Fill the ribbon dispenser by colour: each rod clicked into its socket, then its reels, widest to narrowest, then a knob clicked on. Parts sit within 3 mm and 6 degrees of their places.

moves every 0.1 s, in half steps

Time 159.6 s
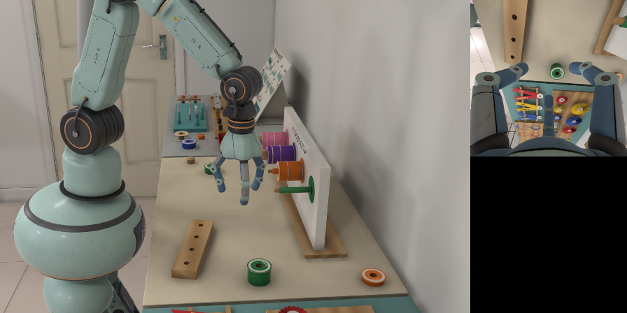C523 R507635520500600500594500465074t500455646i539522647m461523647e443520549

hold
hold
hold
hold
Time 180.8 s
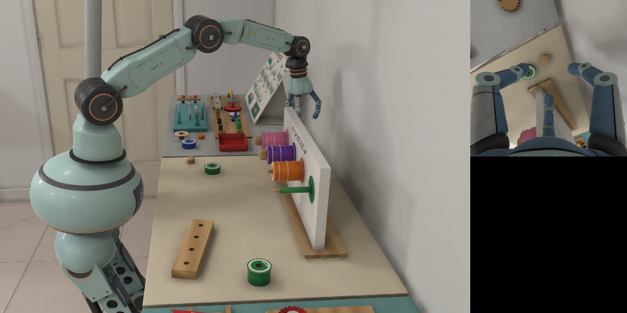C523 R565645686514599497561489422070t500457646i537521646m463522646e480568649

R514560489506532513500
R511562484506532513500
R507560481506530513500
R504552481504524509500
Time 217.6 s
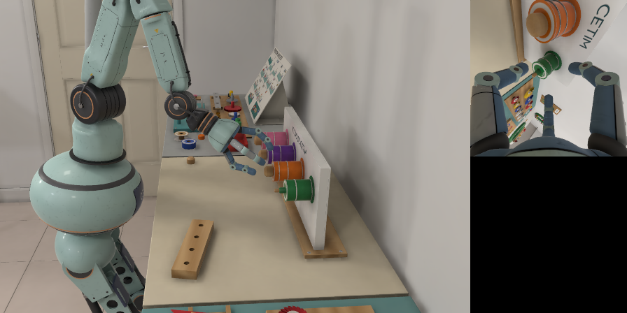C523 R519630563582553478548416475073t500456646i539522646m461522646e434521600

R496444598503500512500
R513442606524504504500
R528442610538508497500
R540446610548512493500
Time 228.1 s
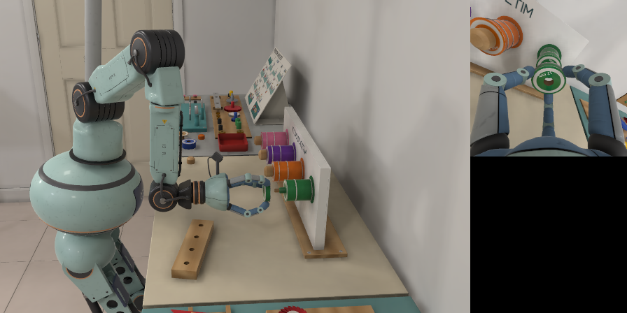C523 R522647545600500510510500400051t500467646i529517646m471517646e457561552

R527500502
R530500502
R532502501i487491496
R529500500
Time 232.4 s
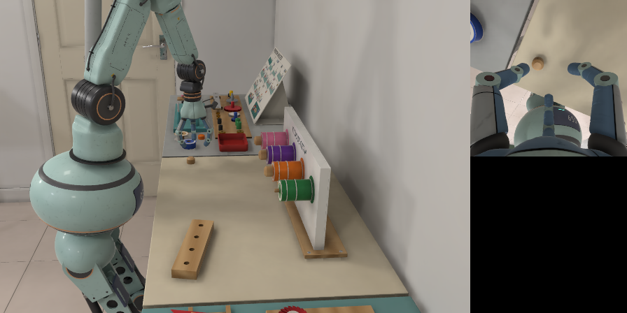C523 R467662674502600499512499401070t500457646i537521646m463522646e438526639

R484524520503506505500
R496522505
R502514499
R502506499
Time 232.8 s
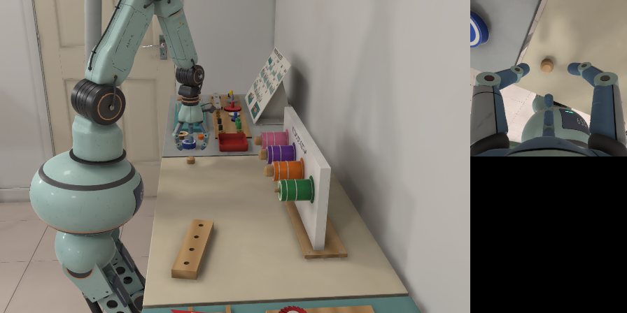C523 R465666676500600500509500400070t500457646i537521646m463522646e440528643

hold
hold
hold
R498516501t500511500i490495500m509494500
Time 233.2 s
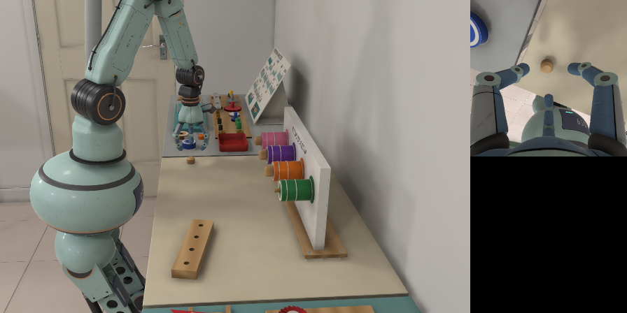C523 R465667676500600500509500400069t500458646i537521646m463521646e440528643

R498532504t500503500i496498500m504497500
R499546506t500503500i497499500m503498500
R499550506t500504500i496498500m504498500
R497542502t500504500
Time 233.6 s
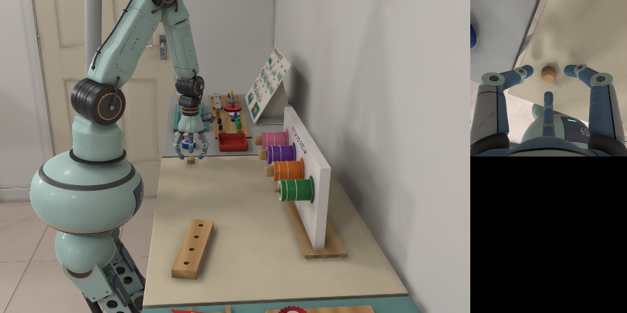C523 R465677677500600500509500400054t500465646i531518646m470517646e446533649

R498526501t500504500m504498500
R500512500t500503499i496497499m504498499
Rt500508498i490494497m510494497
Rt500502500i497498500m503498500
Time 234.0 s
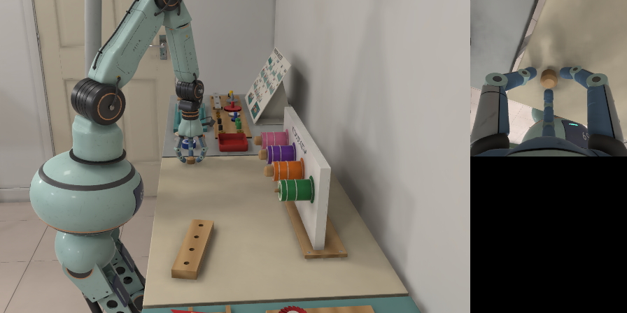C523 R465679677500600500509500400039t500471645i523513645m477513645e448536651

Rt500505499i493496498m507496498
Rt500502502i499499502m501500502
Rt500502501m501499501
Rt500502501i499499502m501499502
Rt500504500i496498500m503498500
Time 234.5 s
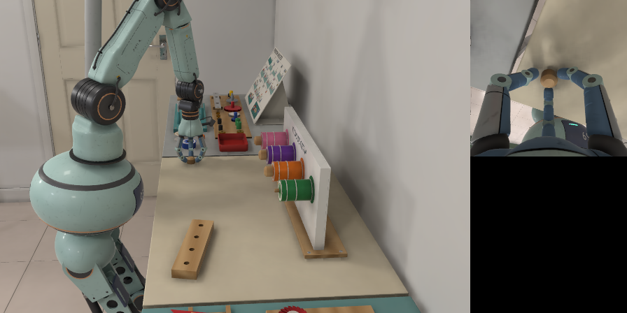C523 R465679677500600500509500400034t500474646i522512647m479512646e448536651

Rt500504500i495498500m504498500
Rt500504500i495498500m504498500
Rt500504500i496498500m504498500
Rt500501500i498499499m501499499
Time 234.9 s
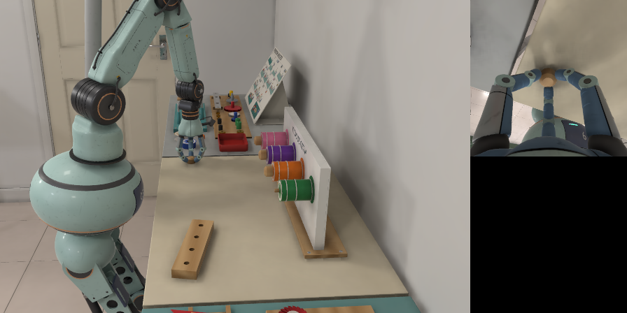C523 R465679677500600500509500400026t500478647i518510647m482510647e448536651

Rt500506498i491495496m508495496
Rt500511494i485491491m515491491
Rt500515493i481489489m519490490
hold
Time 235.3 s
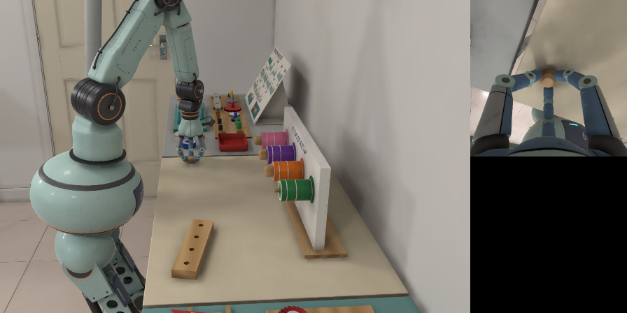C523 R465679677500600500509500400023t500479646i516509646m483509646e448536651

hold
R504486495
R515474486501502497500
R540474458505506492500
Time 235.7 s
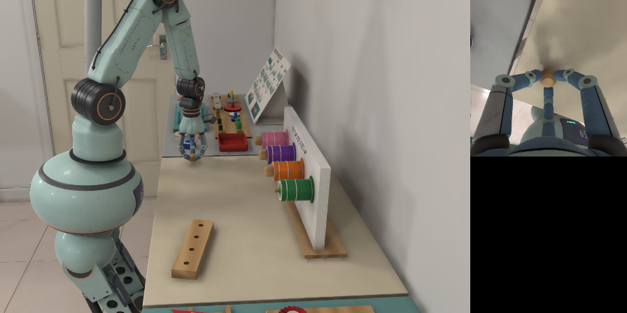C523 R467676675502600501508501400023t500479646i516509646m483509646e447534649

R563480428509508487500
R575486406510508482500
R577492394510508479500
R573496384512508478500
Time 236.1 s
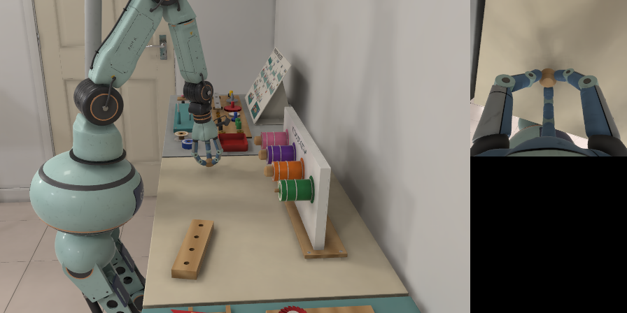C523 R484674655515598509502509400023t500479646i516509646m483509646e450530635

R568496380512506478500
R563494376511504476500
R560494371512504474500
R553496368514502470500
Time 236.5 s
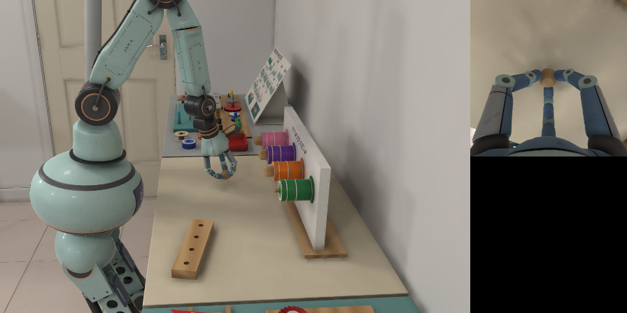C523 R497673628532593518502519402023t500479646i516509646m483509646e455530618

R552496369513500465500
R550494370513498458500
R547488373510498453500
R544482372508500450500
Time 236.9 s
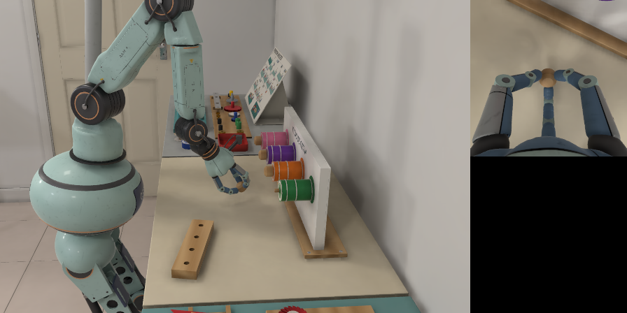C523 R509670601559576527511526404023t500479646i516509646m483509646e460536595

R542476373505502445500
R536468375501504442500
R528462377497506440500
R516456378492510439500
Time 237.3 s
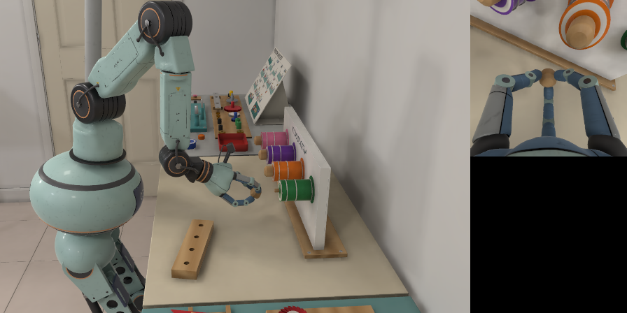C523 R517662573586544526518520404023t500479646i516509646m483509646e460547570

R508452379488514441500
R499448384485516443500
R493448397485516448500
R500458426486512459500
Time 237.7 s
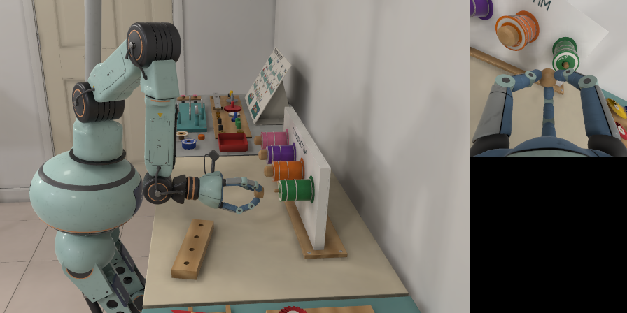C523 R516650549599509513513504401023t500479646i516509646m483509646e455557553

R510470453490510473500
R519484478496506486500
R521496496
R514502503
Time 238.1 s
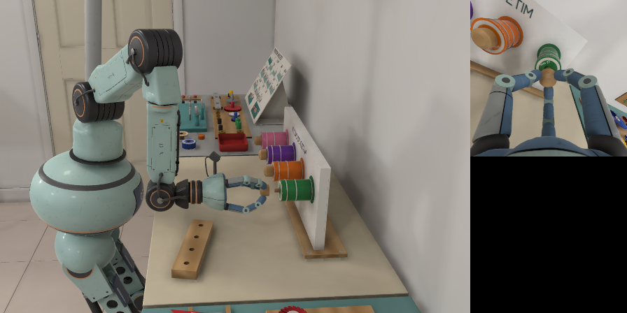C523 R520646545600501510510500400023t500479646i516509646m483509646e456560551

hold
hold
hold
hold
R507500500t500521489i474485482m525485483
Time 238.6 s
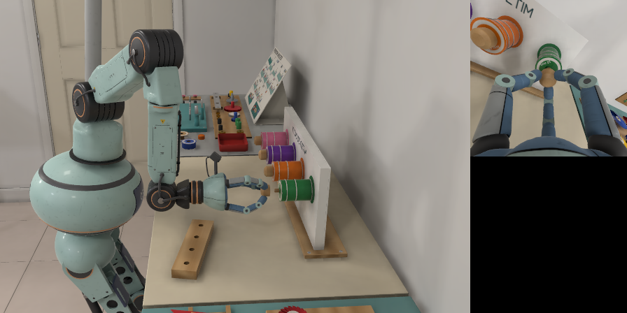C523 R520647545600501509509500400023t500479646i516509646m483509646e456561551

R513500499t500525486i469482477m530483478
R518500498t500526485i469482476m531482477
R519500500i469482476
R517500501
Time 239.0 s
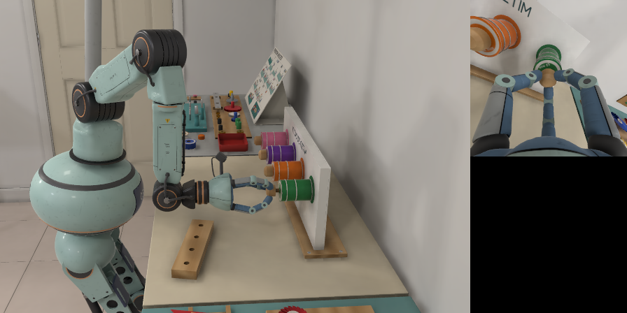C523 R524647545600500510510500400022t500480645i516509646m483509645e458561553

R517500501
R517500501
R516500502
R516500502
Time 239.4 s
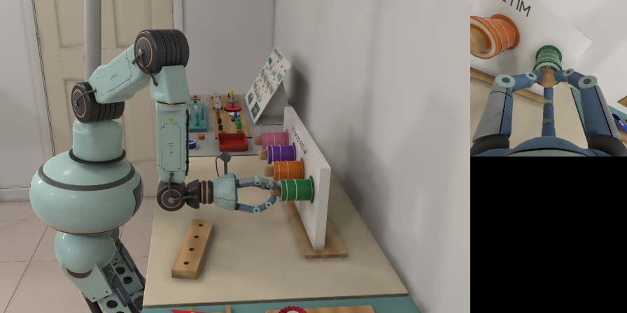C523 R526647545600501510510500400022t500480645i515509645m483509645e460561554

R520500501
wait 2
R514500500
R512500500
R506500498
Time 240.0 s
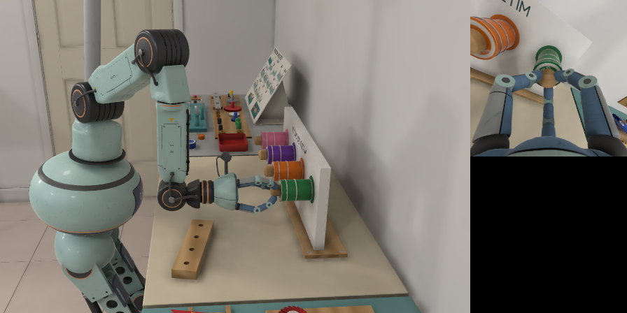C523 R527647545600501510510500400022t500480645i515509645m483509645e460561554

R502500499
R499500498
R497500499
hold
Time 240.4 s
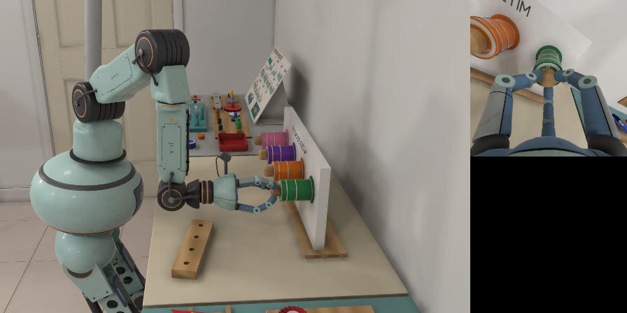C523 R526647545600501510510500400022t500480645i516510646m483509645e460561554

hold
Rt500513494i483490490m517490490
R500500500t500501500i499500500m501500500
Rt500498500i502501500m498501500
R494500499t500496500i503502500m497502500
R482500497t500490500i510506500m491505500
R465500497t500475500i522512500m480512500
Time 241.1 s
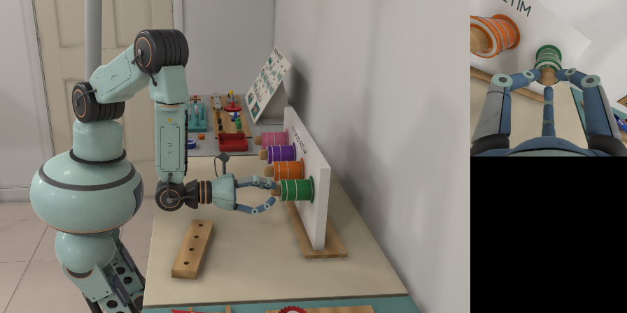C523 R525647545600501509509500400033t500474646i520512646m479512646e459561553

R440500496t500478501i522512501m480512501
R422500493i515508500
R417500494m493504500
R426500495
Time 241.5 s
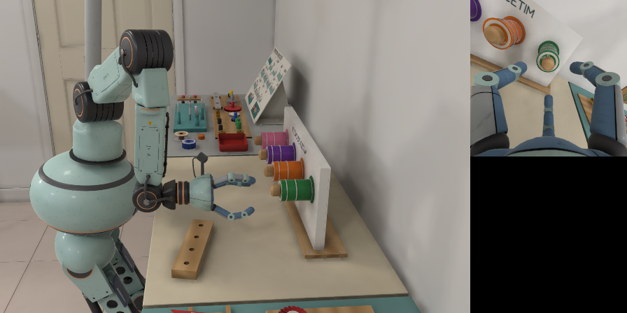C523 R509647543600501509509500400078t500453647i541524647m460523647e450560547

R447498496
R467500497
R486500500
hold
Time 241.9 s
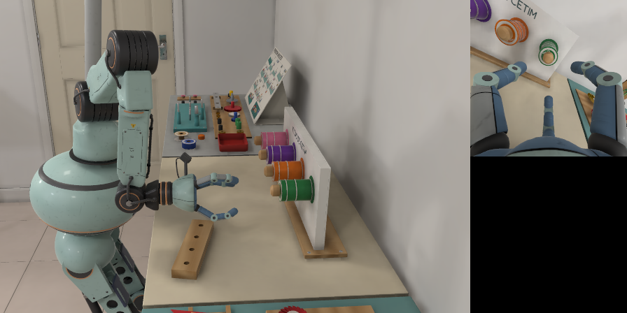C523 R501647543600501509509500400080t500452647i542524646m458524647e444560543

hold
hold
hold
hold
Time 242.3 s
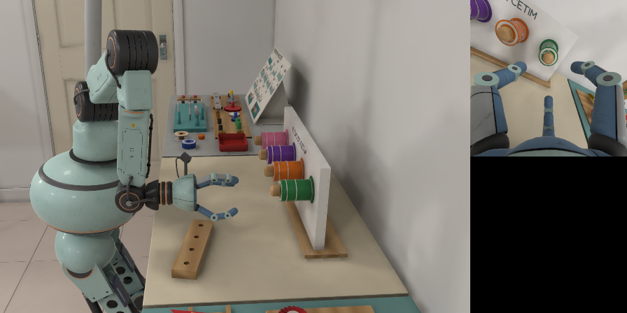C523 R501647543600501510510500400080t500452647i542524646m458524647e444560543

hold
hold
hold
hold
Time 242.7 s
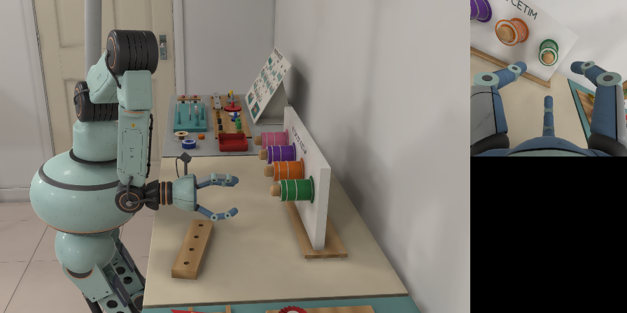C523 R501647543600501510510500400080t500452647i542524646m458524647e444560543

done
